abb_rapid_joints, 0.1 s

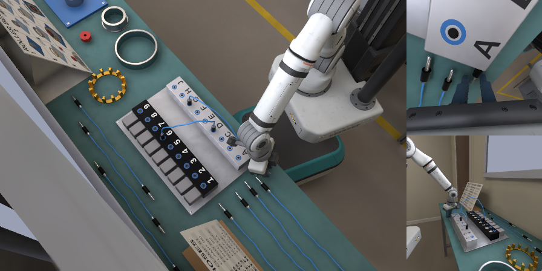R joints -32 19 122 27 48 54, 369 277 15, -25 24 -94, -67 -75 -1, 20. Torso joints 412. Base. Camera 719 547 1195, -16 -35 -92, -93 37 2
MoveAbsJ [-31.6,18.9,122.1,26.6,47.6,53.8], vmax, fine, tool0;
g_MoveTo 19.7;
Set_torso [412.0];
Set_base [0.0,0.0,0.0];

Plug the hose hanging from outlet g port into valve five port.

MoveAbsJ [-31.6,18.9,122.3,26.7,47.4,53.5], vmax, fine, tool0;
g_MoveTo 20.2;
Set_base [-0.1,0.0,0.0];
